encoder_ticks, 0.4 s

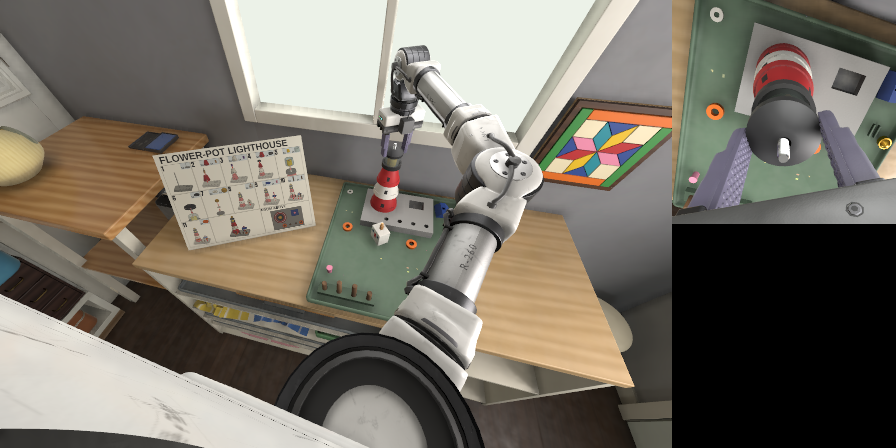R joints 23 98 -87 58 -85 96 0, 895 67 258, 0 -1 -100, 58 -82 1, 53. Torso joints 671. Base. Camera 242 24 696, 60 20 -78, 32 -95 0
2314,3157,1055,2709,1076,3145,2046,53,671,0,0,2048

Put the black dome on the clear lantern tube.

2315,3155,1053,2712,1074,3141,2047,65,671,0,0,2048
